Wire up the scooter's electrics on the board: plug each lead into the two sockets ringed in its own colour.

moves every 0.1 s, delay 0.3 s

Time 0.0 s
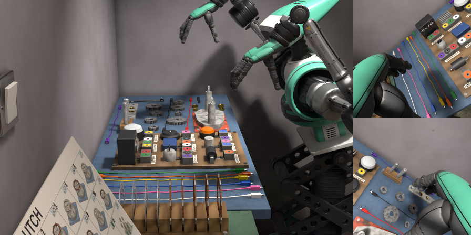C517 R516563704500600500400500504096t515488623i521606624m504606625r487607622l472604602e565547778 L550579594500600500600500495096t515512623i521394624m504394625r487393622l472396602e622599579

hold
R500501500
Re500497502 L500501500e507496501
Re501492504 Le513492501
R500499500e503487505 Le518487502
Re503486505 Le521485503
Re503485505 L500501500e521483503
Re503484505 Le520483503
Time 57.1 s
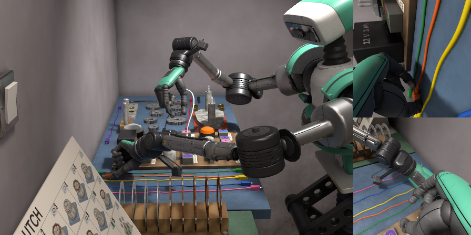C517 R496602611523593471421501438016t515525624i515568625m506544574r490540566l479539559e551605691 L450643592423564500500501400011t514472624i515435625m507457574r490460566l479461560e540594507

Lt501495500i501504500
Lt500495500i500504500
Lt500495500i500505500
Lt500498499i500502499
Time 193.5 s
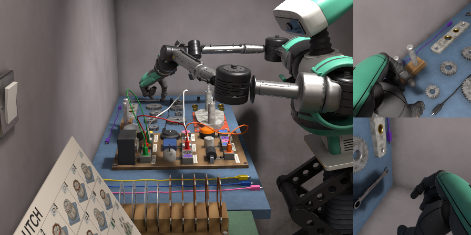C517 R481611788484556581402501480033t515514624i515580625m506543574r490540566l479539560e597582761 L479611688516592535591499459016t515476624i516432625m506456574r490460566l479461559e533576586

R494494488498500501500e491515497
R497497492497501500500e491517496
R500500495496502500500e493518496
R503502499496503500500e496518496
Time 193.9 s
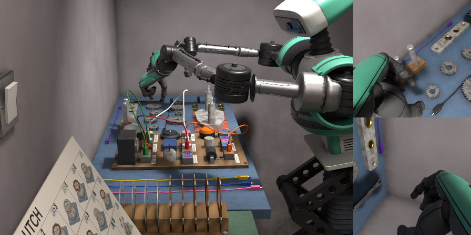C517 R476607781482556581402501478033t515514624i515580625m506543574r490540566l479539560e591587759 L478610688516592535591500459016t515476624i516432625m506456574r490460566l479461559e533575586

R506503502496503500500e499515497 L501500500
R508504504496504499500e500514497
R508504506497504499500e502512498
R508505506497503499500e501512498
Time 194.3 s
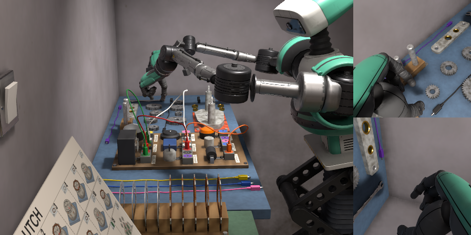C517 R476607779484560578402500481033t515514624i515580625m506543574r490540566l479539560e588594758 L478611688516592535591499459016t515476624i516432625m506456574r490460566l479461559e533575586

R507504506498502500500e502508499
R505503504498502500500e502506499
R503501502e500504499
hold
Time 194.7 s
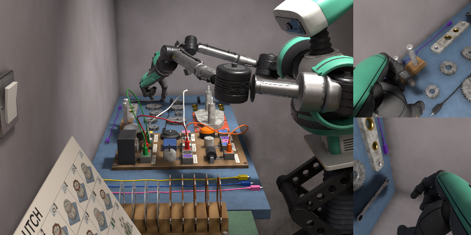C517 R479610781488564576401500485033t515514624i515580625m506543574r490540566l479539560e589599757 L479611688516592535591499459016t515476624i516432625m506456574r490460566l479461559e533575586

hold
hold
Re497507497
Re494515494
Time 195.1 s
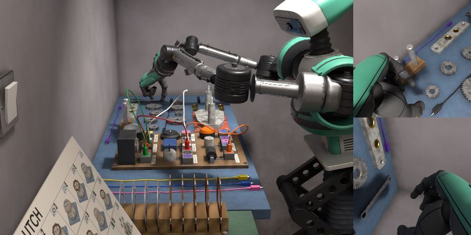C517 R480610782489565575401500486033t515514624i515580625m506543574r490540566l479539560e589601757 L479611688516592535591499459016t515476624i516432625m506456574r490460566l479461559e533575586

Re492522490
Re490525488
R501499501e490522488
Re494514492
hold
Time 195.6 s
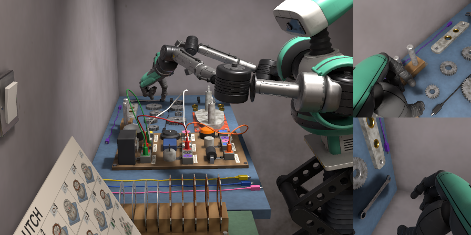C517 R480610782489565575401500486033t515514624i515580625m506543574r490540566l479539560e587606755 L479611688516592535591499459016t515476624i516432625m506456574r490460566l479461559e533575586

hold
hold
hold
R504494505 L500499500
